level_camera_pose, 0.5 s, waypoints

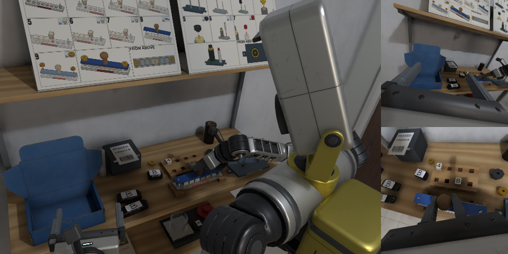R 96 683 848, -51 76 40, 62 0 79, 33. L -173 512 447, -26 7 96, 97 4 26, 110. Base. Camera 774, 5 52 85, 100 -9 0
R524671462449576540562500579033 L457628362474507596597504526110 B500500500

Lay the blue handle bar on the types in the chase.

R524672462449576540562500579023 L457628361
